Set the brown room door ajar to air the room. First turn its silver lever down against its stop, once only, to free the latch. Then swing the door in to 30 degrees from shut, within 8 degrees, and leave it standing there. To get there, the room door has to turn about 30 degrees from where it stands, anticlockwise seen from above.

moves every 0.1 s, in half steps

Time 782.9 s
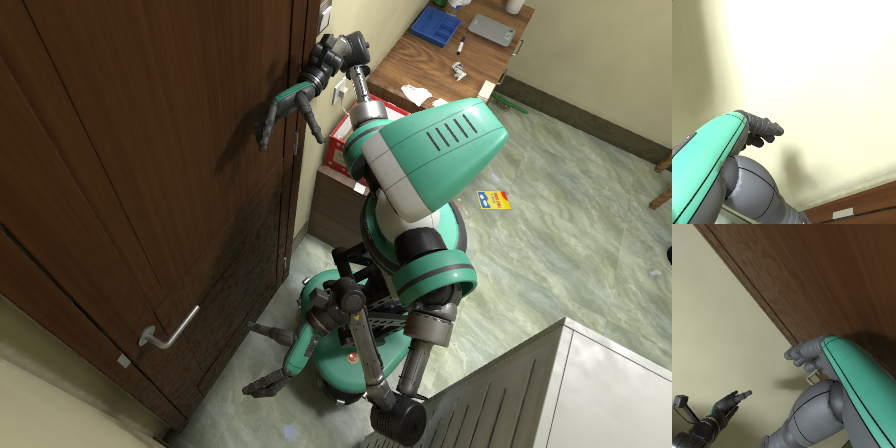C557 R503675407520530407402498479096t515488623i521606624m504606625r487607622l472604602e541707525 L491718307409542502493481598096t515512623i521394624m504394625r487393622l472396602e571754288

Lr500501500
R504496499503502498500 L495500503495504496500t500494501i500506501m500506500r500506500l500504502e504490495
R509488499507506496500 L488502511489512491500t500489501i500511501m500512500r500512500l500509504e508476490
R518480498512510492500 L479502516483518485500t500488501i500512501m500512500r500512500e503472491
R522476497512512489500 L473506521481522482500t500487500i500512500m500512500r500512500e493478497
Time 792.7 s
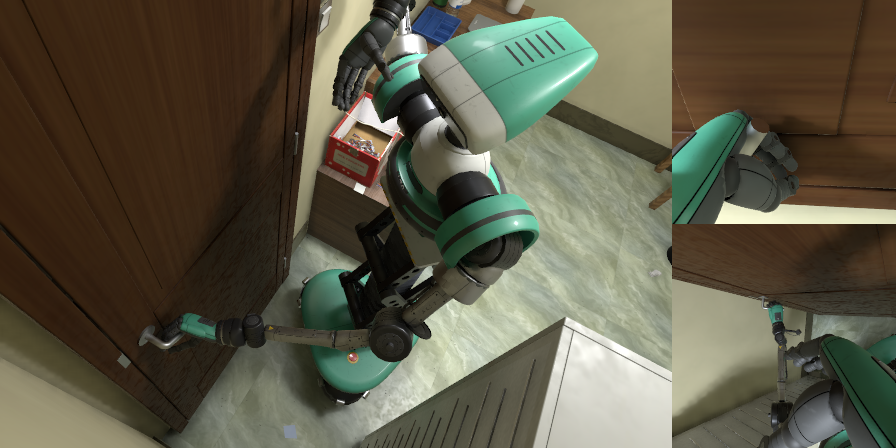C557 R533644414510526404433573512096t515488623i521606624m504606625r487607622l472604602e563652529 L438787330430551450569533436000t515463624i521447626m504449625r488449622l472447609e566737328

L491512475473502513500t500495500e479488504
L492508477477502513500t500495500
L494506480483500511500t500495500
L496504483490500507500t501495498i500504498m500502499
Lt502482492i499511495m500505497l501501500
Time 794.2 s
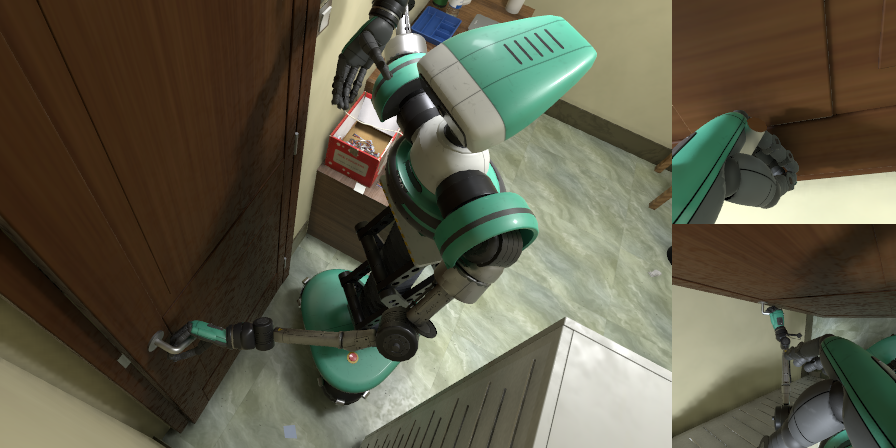C557 R533644415510526404433573512096t515488623i521606624m504606625r487607622l472604602e562652529 L445786324431535437572528436000t514459623i522449625m504450625r488449622l473448609e570741329

L611510447498476501500i499503499
L615506457506476498500
R494500492 L610500470514476496500
L603492484519476492500e595504477
L598486495523476492500e584496475
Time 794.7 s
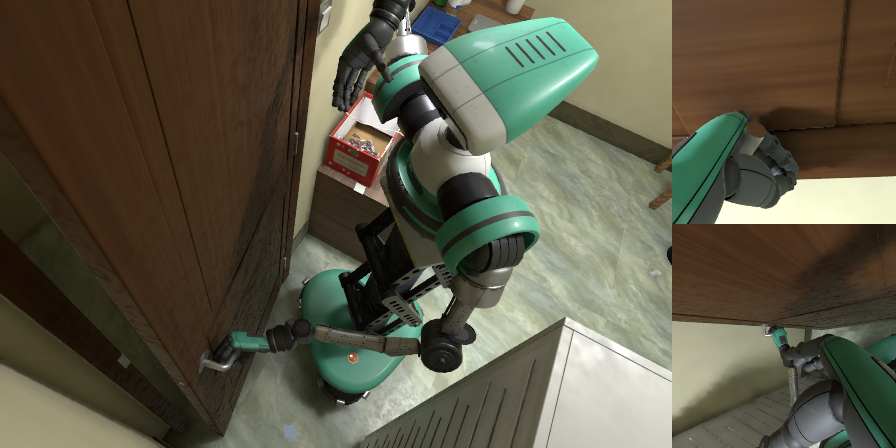C557 R533644414510526404433573512096t515488623i521606624m504606625r487607622l472604602e562652529 L473786317447548430585530456000t514459623i521449625m504450625r488449622l473448609e597748326

L597486501526476492500i500502499l500499500e578492479
L598488502526476492500t501503500i500496500m500494501r499494501l498494501
L600488503528476491500t501514501i500489500m500487501r500488500l497485501
L602486504528476491500t501521501i501480501m500477501r500477500l500477500
L599484508528478491500t500519501i500482500m500482500r501483499l501482499
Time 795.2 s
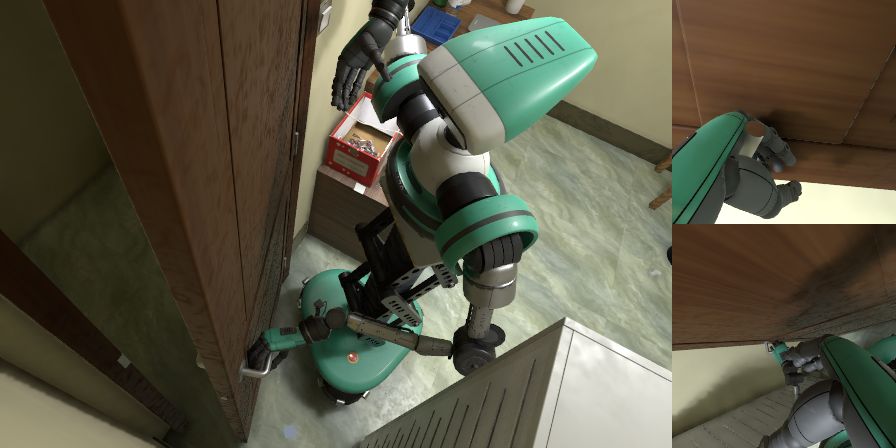C557 R533644414510526404433573512096t515488623i521606624m504606625r487607622l472604602e562653529 L497783319465568436593531482025t515474625i521435626m504434626r487432622l471429610e616746323

L592482511526480492500i500486500m500487500r500488499
L580482512524482493500m500491500l501496499
L567486511517484496500m500492500r500498500
L556490508509486496500m500492500e541486504
L544488509505490497500m500492500
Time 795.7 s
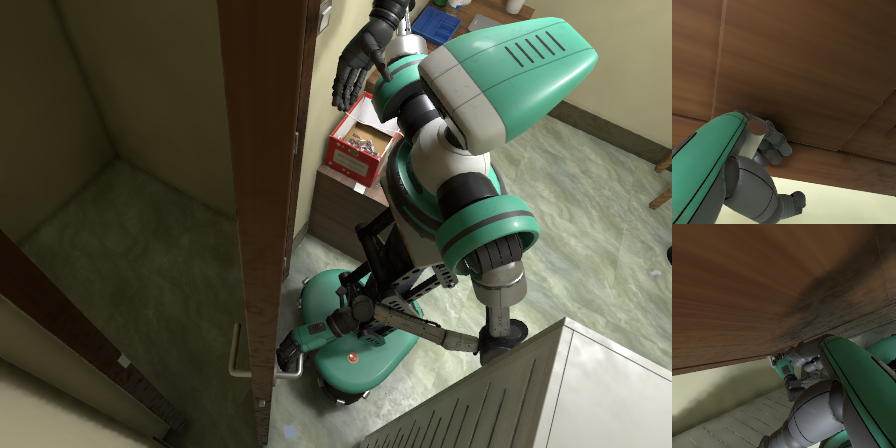C557 R533644414510526404433573512096t515488623i521606624m504606625r487607622l472604602e562653529 L516780322477580444596528501041t515482625i521425626m504427625r488425621l473422609e631742324

L535482513503494498500
L524466522503496501500m500494500
L515450533m500495500
L507442543492490498500
L503442548482482498500m500500501
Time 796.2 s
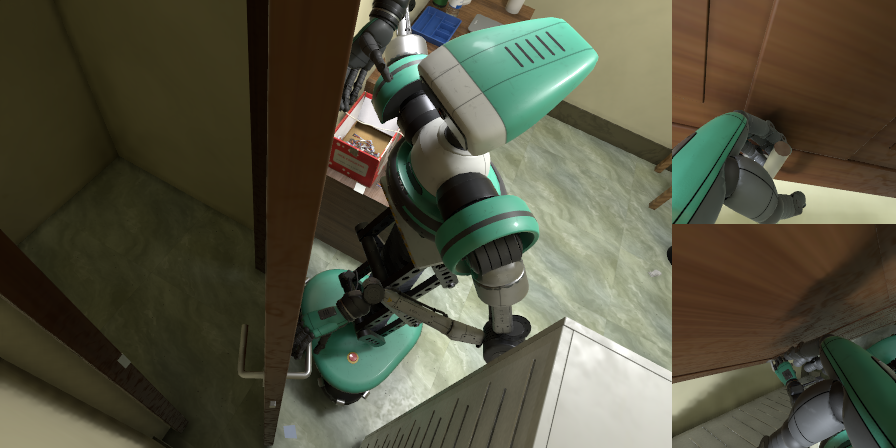C557 R533644414510526404433573513096t515488623i521606624m504606625r487607622l472604602e562652529 L521770329481579441596528507045t515482625i521425626m504420625r488425621l473422609e633742327

L503444548474476498500m500502501
L509442547473474496500t500503500i500496500m500501500r500496500l500496500
L524442544474474493500t500509500i500491500m500495500r500491500l500492500
L542442537474474493500t500510500i500490500m500493500r500490500l500491500
L552448528479480494500
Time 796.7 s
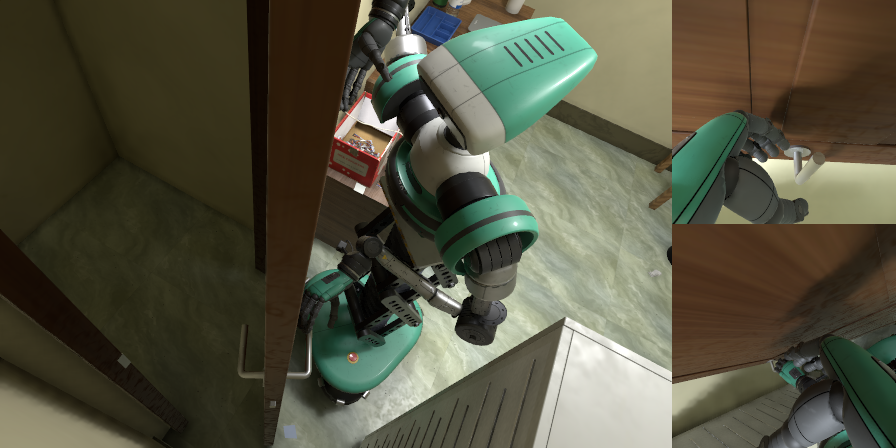C557 R533644414510526404433573513096t515488623i521606624m504606625r487607622l472604602e562652529 L527755339499564423594528522059t515490625i521416626m504416626r488416621l472413609e624751343

L554456517485484496500l500497500e506502516
L544468509491490497500
L529480504
L513492501498498497500
hold
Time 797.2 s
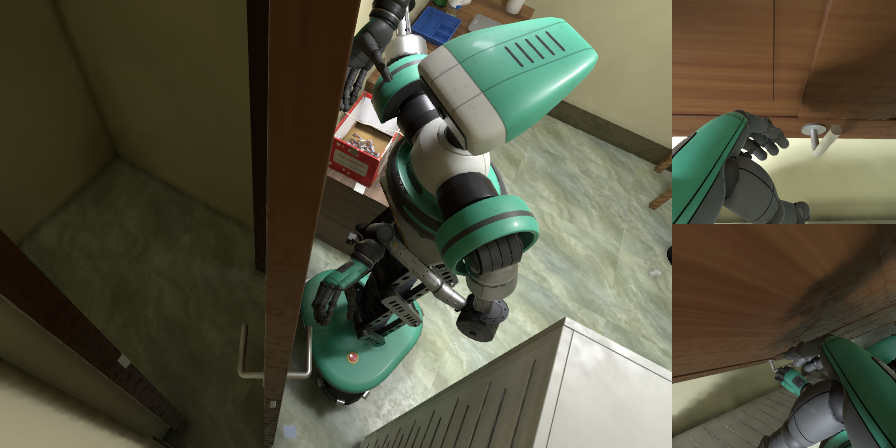C557 R533644414510526404433573513096t515488623i521606624m504606625r487607622l472604602e562652529 L535749341505560420593527526063t515492625i521415626m504414626r488414621l472412609e626751346

hold
L500500500
hold
hold
hold
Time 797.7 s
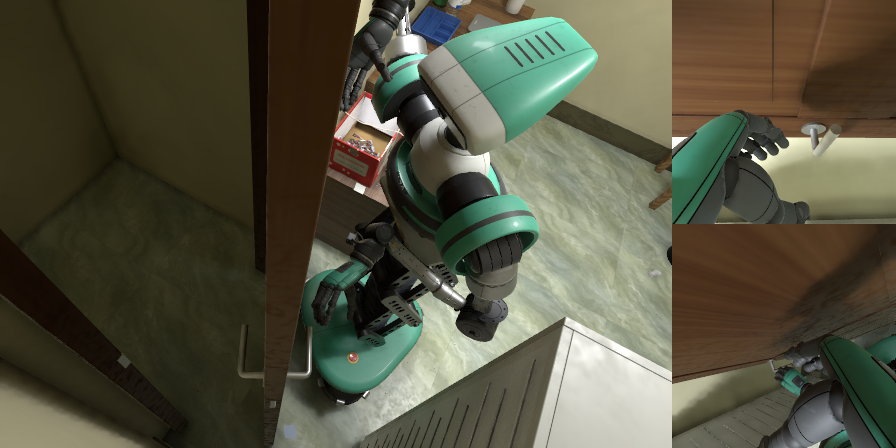C557 R533644414510526404433573513096t515488623i521606624m504606625r487607622l472604602e562652529 L535749341505559420593527526063t515492625i521415626m504414626r488414621l472412609e626751346

hold
hold
hold
hold
hold
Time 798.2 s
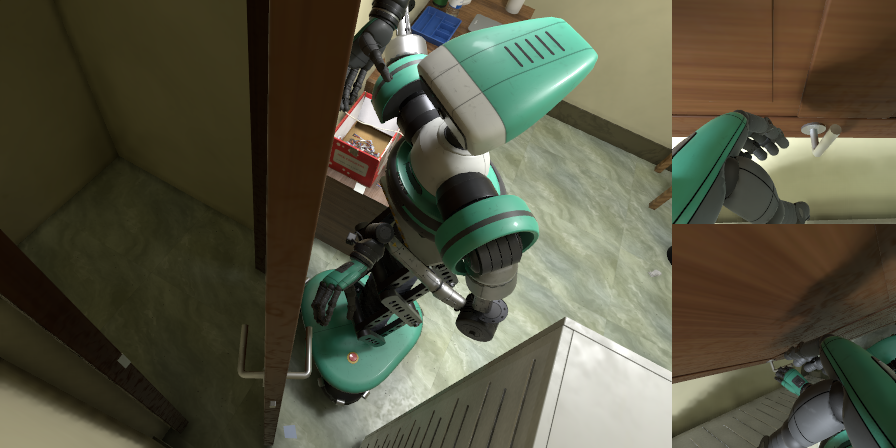C557 R533644414510526404433573513096t515488623i521606624m504606625r487607622l472604602e562652529 L535749341505559420593527526063t515492625i521415626m504414626r488414621l472412609e626751346

done
